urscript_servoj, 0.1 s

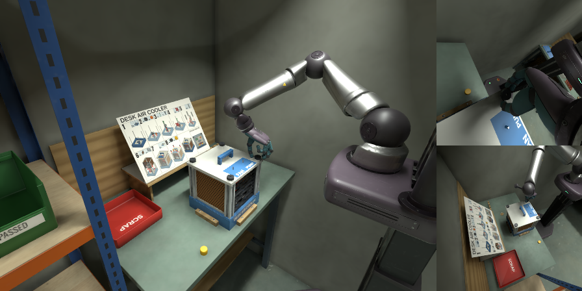R joints 35 69 65 95 120 -100 14, 450 -15 255, 1 1 -100, -81 -58 -1, 35, tips 15 22 124, 23 72 125, 7 72 125, -10 41 66, -22 39 60. Torso joints 921. Base. Camera 47 757 735, 56 -70 -46, -78 -63 1
servoj([0.6049, 1.2066, 1.1393, 1.6567, 2.0903, -1.7481, 0.2475])
rq_move(162)
set_thumb([0.015, 0.022, 0.124])
set_index([0.023, 0.072, 0.125])
set_middle([0.007, 0.072, 0.125])
set_ring([-0.010, 0.041, 0.066])
set_little([-0.022, 0.039, 0.060])
set_torso([0.921])
set_base([0.000, 0.000, 0.0000])

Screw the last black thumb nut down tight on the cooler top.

servoj([0.5714, 1.1065, 1.1083, 1.8648, 1.8217, -1.6629, -0.1681])
rq_move(161)
set_index([0.024, 0.072, 0.126])
set_ring([-0.010, 0.041, 0.065])
set_little([-0.021, 0.039, 0.060])
